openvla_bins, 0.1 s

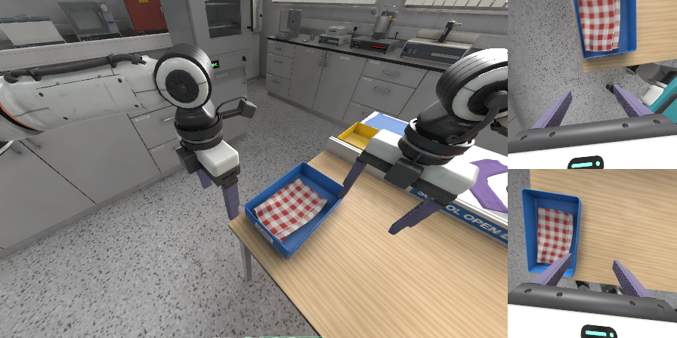R 251 88 373, 0 69 72, 66 55 -52, 102. L -81 66 396, 0 70 72, 66 54 -52, 102. Base. Head 0 46. Camera 549, 0 -70 -72

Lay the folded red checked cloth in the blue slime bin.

129 128 127 128 128 128 203 128 128 128 128 128 128 204 128 128 128 128 128
